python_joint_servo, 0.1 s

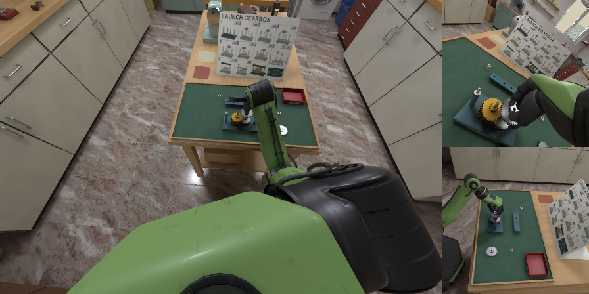R joints 15 15 122 -103 25, 502 -255 125, 0 0 -100, 91 -41 0, 10, tips 15 34 124, 24 58 125, 6 61 125, -11 43 56. Torso joints 685. Base. Camera 111 -18 639, 43 -13 -89, -29 -96 0
arm.servo_j([0.264, 0.264, 2.122, -1.796, 0.429])
arm.gripper.move(0.010)
arm.move_thumb(0.015, 0.034, 0.124)
arm.move_index(0.024, 0.058, 0.125)
arm.move_middle(0.006, 0.061, 0.125)
arm.move_ring(-0.011, 0.043, 0.056)
torso.move(0.685)
base.move(0.000, 0.000, 0.000)

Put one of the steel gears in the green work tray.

arm.servo_j([0.267, 0.264, 2.123, -1.801, 0.427])
arm.gripper.move(0.000)
arm.move_thumb(0.016, 0.046, 0.120)
arm.move_index(0.023, 0.051, 0.123)
arm.move_middle(0.006, 0.053, 0.122)
arm.move_ring(-0.010, 0.042, 0.056)
